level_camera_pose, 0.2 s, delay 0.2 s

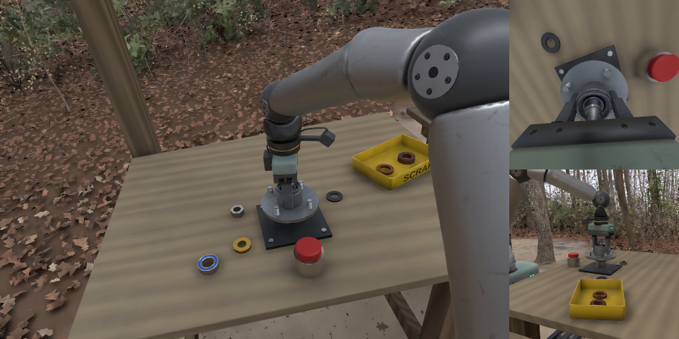R 18 456 583, 0 100 0, -12 0 -99, 57. Base. Camera 539, -7 54 84, 99 13 0
R504614396500600500488500401057 B500500500

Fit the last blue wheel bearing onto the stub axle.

R505614395500600500488500401078
